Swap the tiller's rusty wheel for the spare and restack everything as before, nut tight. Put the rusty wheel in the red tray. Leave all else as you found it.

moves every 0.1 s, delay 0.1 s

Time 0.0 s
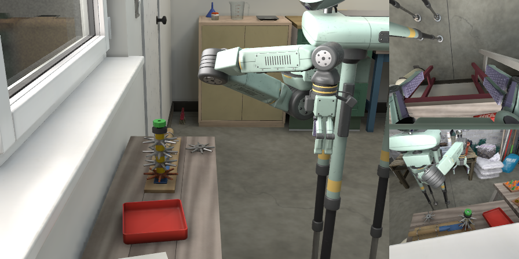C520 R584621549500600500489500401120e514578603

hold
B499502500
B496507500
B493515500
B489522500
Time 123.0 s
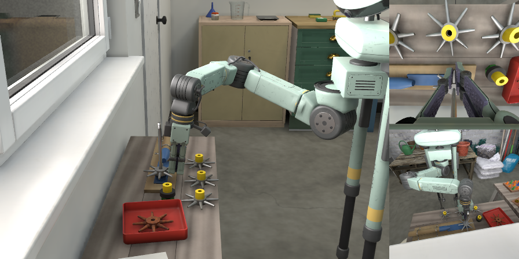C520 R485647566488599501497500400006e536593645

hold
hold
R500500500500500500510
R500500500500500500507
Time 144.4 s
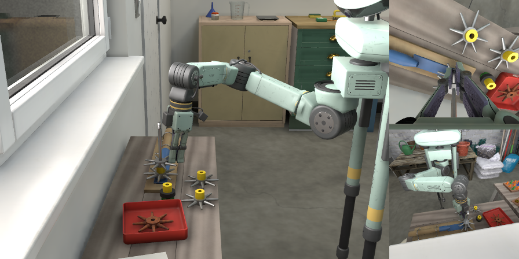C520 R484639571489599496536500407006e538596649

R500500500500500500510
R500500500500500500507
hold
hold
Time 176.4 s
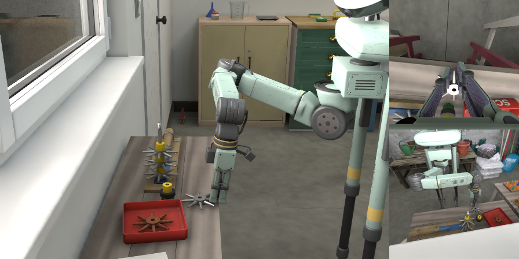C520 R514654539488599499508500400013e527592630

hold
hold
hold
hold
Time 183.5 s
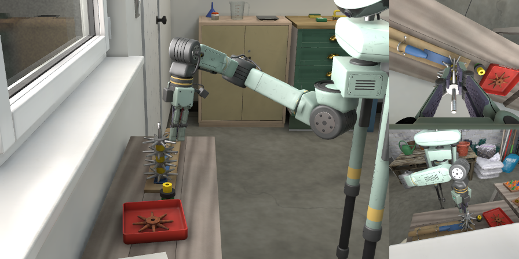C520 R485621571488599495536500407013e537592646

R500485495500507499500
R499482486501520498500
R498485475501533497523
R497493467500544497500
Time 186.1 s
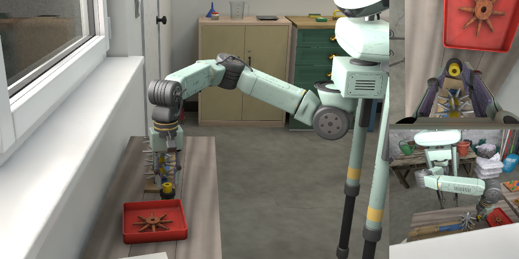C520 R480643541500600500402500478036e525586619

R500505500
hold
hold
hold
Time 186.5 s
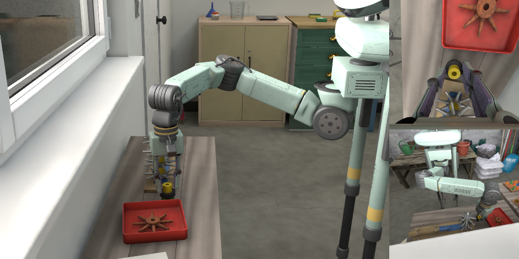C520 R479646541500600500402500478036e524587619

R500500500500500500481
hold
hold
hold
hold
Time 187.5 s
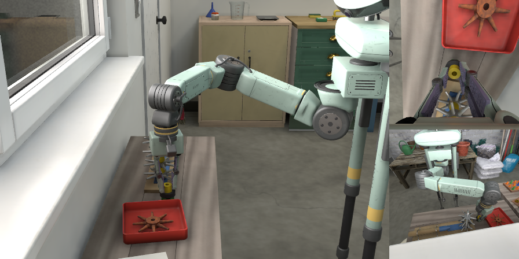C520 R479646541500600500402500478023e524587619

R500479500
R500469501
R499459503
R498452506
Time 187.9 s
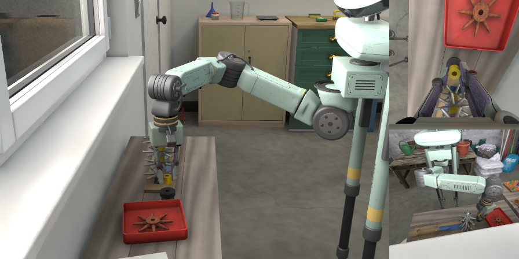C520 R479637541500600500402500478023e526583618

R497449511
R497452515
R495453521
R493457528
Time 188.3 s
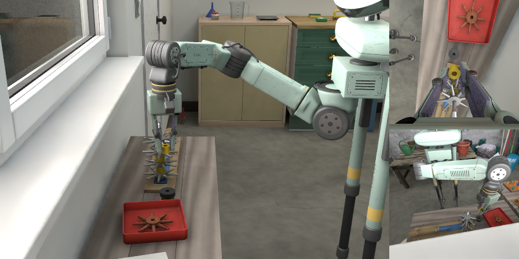C520 R478616545500600500402500478023e529575617

R492464534
R491474538
R492487533
R493500525
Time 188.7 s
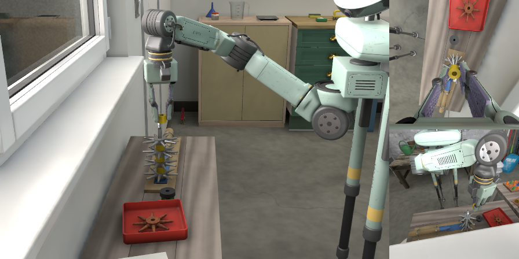C520 R475600559500600500402500478023e534569621

R496508515
R498509506
R500507501
R500504500
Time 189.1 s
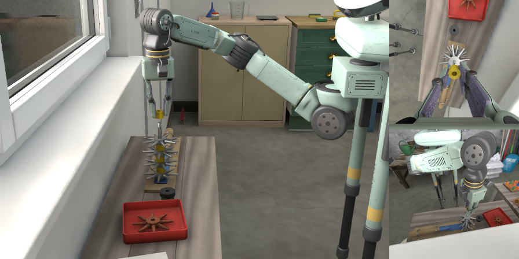C520 R473601567500600500402500478023e535571625

R500502500
hold
hold
hold
R500502500
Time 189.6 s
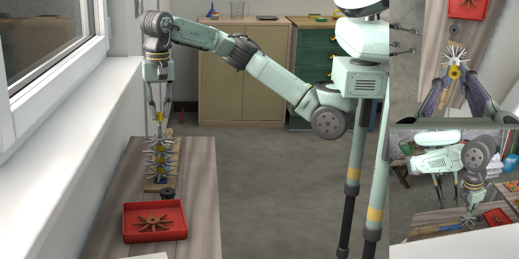C520 R473602567500600500402500478023e535571626

R500504500
R500505500
R500505500
R500505500
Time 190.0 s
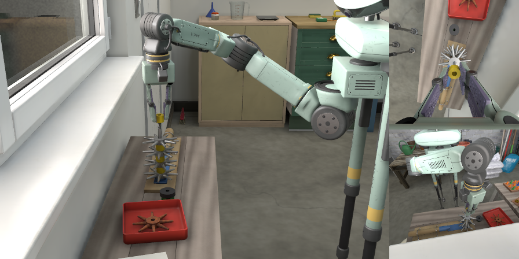C520 R474604567500600500402500478023e535572626

R500505500
R500505500
R500505500
R500505500
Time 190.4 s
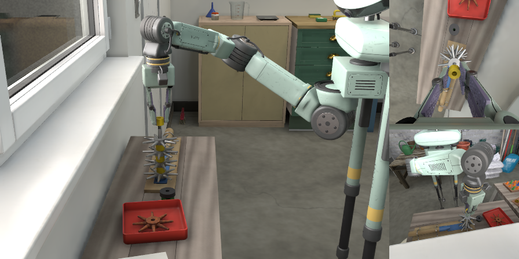C520 R474606567500600500402500478023e535573627

R500504500
R500504500
R500505500
R500505500
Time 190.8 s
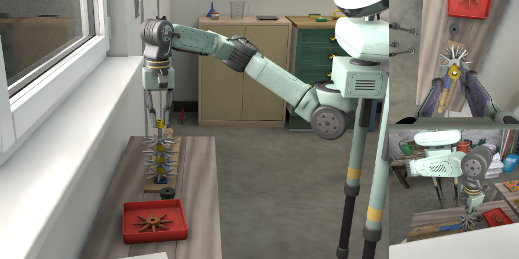C520 R474608567500600500402500478023e535573628

R500505500
R500504500
hold
hold
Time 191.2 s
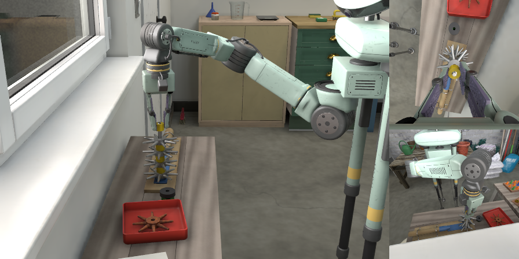C520 R473610567500600500402500478023e534574628

hold
R500505500
R500510500
R500512500
R500511500e501503504
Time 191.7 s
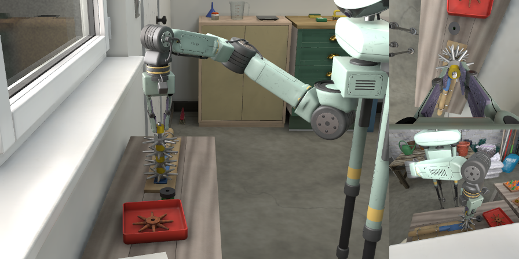C520 R474612567500600500402500478023e534575629

R500508500e502500503
R500505500
hold
hold
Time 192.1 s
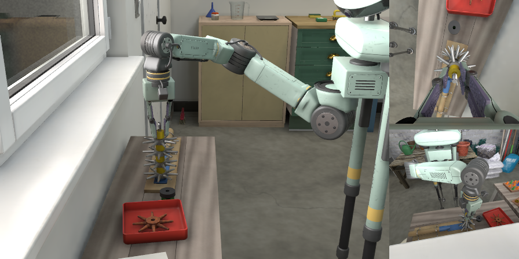C520 R474616567500600500402500478023e534576630

hold
R500500500500500500514
hold
hold
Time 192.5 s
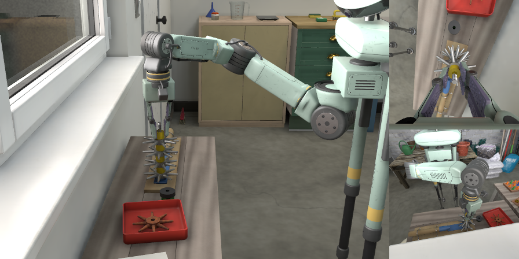C520 R473616567500600500402500478024e534576630

hold
hold
hold
R500499500
R500495500
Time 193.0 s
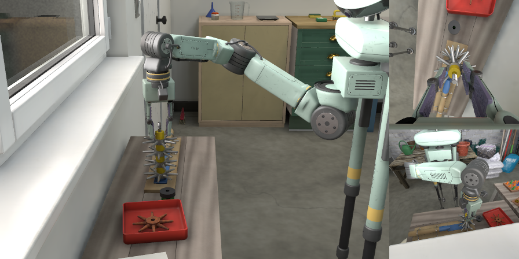C520 R473616567500600500402500478037e534576630

R500491500
R500489500
R500489499
R502490492
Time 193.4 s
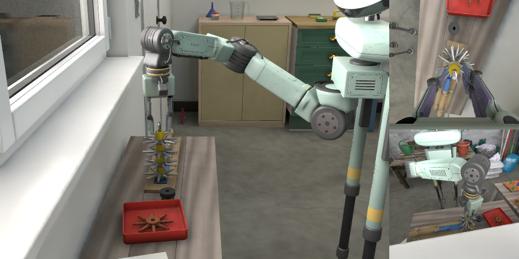C520 R473612567500600500402500478037e535575629

R504492483500500500517
R507498471
R509506463
R509519462
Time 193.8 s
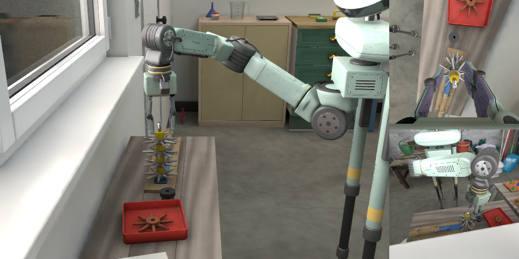C520 R476610557500600500402500478049e533573624

R508531466
R506539474
R505543481
R504544487
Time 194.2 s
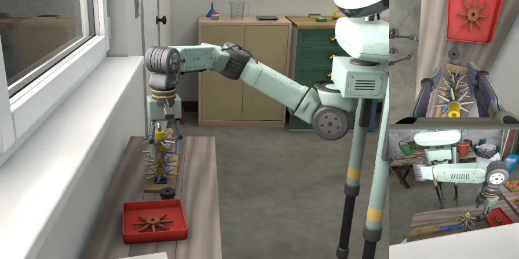C520 R478622545500600501402500478054e528577618

R502541493
R501533496
R500524498
R500515500
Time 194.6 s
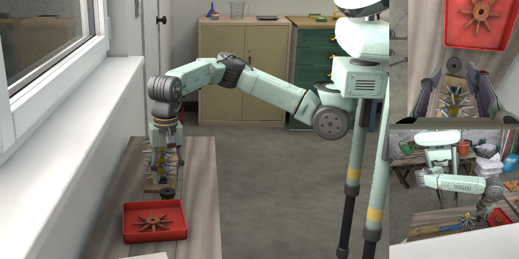C520 R479641541500600500402500478054e525584618

R500508501
R500504500
R500502500
R500501500
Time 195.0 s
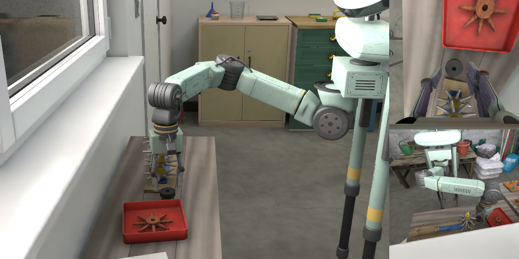C520 R479644541500600500402500478054e524587619

hold
hold
R500505500
R500510500
R500512500
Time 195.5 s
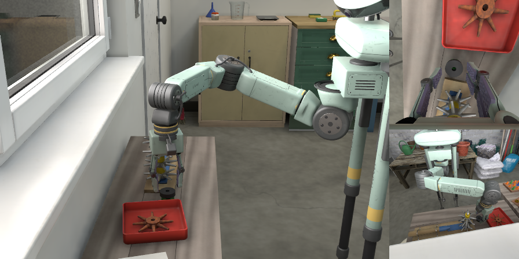C520 R479645541500600500402500478054e524587619

R500510500
R500508500
R500505500
hold
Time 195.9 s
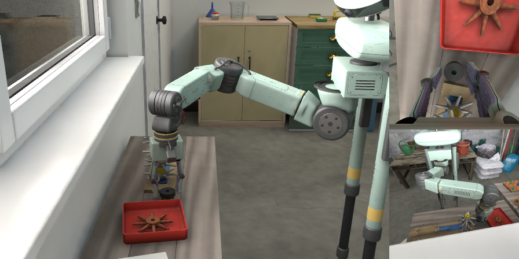C520 R479650541500600500402500478054e524589619

hold
hold
R500500500500500500481
hold
hold
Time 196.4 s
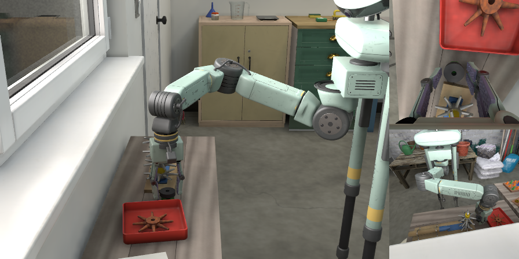C520 R479650541500600500402500478053e524589619

hold
hold
hold
hold
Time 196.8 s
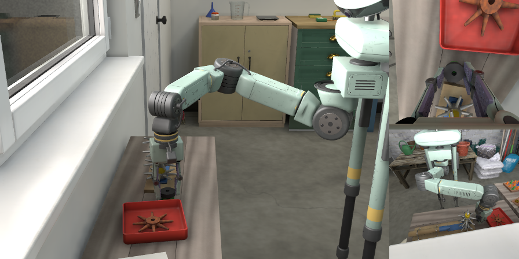C520 R479650541500600500402500478041e524589619

hold
R500496500
R500489500
R500478500
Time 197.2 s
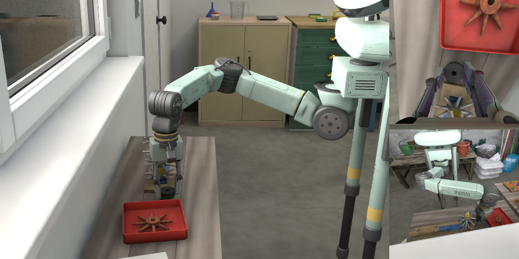C520 R479649541500600500402500478041e524589619

R500467501
R499457504
R499450507500500500500
R497448511
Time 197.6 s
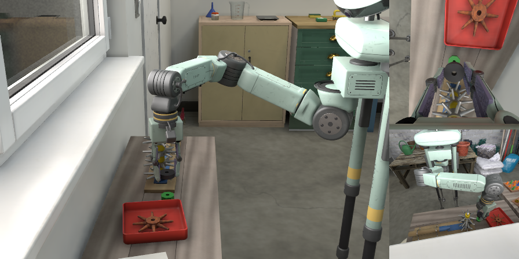C520 R479636541500600500402500478041e526583619

R496448516
R495452522
R493456528
R492463532
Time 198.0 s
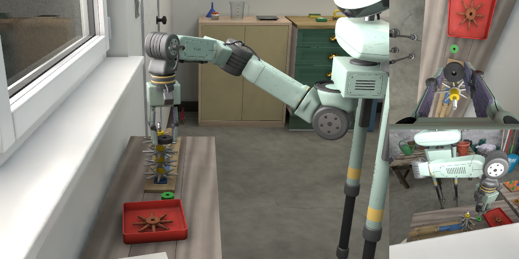C520 R477611550500600500402500478041e530574619

R491472536
R491483534
R494497525
R496506515
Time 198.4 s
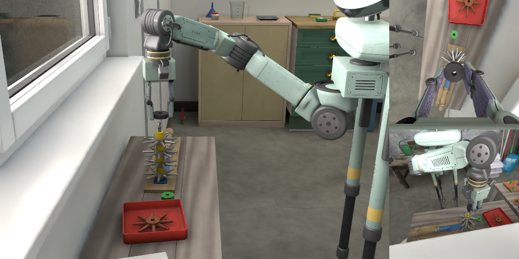C520 R474601564500600500402500478041e534571623

R498508506
R500507501
R500505499
hold
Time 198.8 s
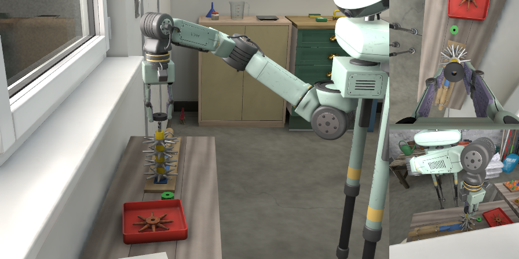C520 R474604567500600500402500478041e535572626

R500501500
hold
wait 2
R500501500
R499503500
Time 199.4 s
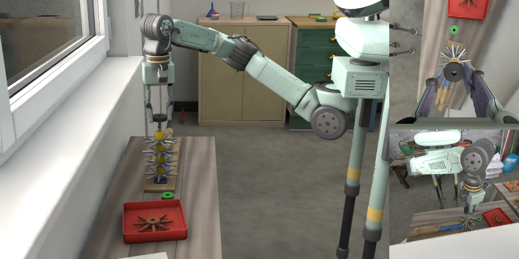C520 R473604567500600500402500478041e535572627

R499505500
R500506500
R500506500
R500506500e502499502
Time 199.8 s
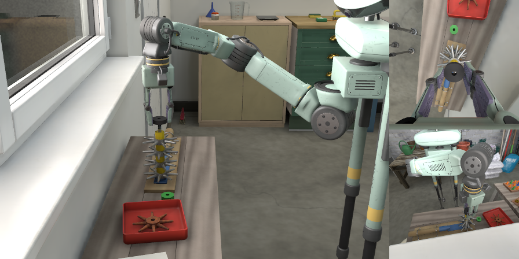C520 R473606567500600500402500478041e535573627

R500506500
R500505500
R500506500
R500506500
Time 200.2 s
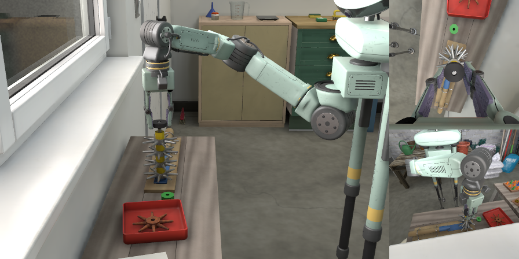C520 R473609567500600500402500478041e535573628

R500505500
R500505500
R500506500
R500506500
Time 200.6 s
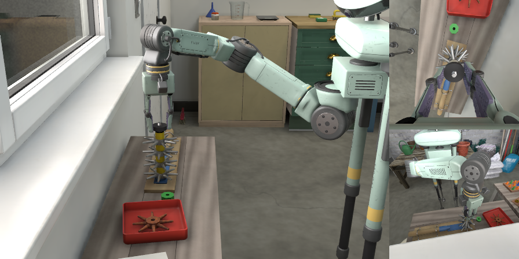C520 R473611567500600500402500478041e535574629

R500505500
hold
hold
hold
R500500500500500500513
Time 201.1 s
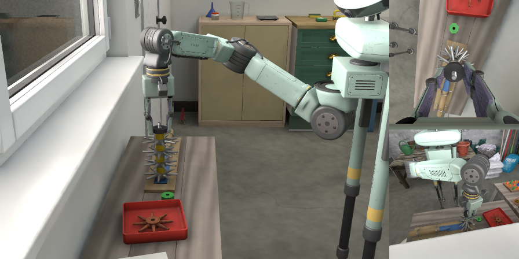C520 R473613567500600500402500478041e535575629

hold
hold
hold
hold
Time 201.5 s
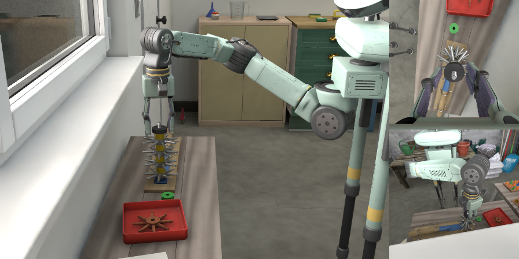C520 R473613567500600500402500478054e535575629

hold
R500497500
R500491500
R502487495
R504488486500501500500
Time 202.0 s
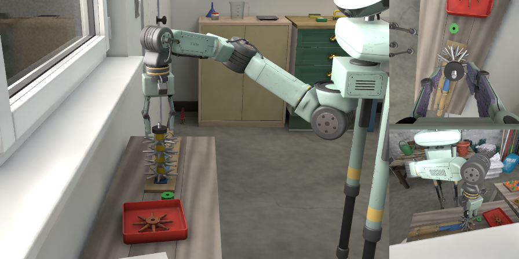C520 R473612567500600500402500478054e535574629

R506494474500502500491
R509501462500504500500
R510514459500505500500
R510530462500505500500e485519486
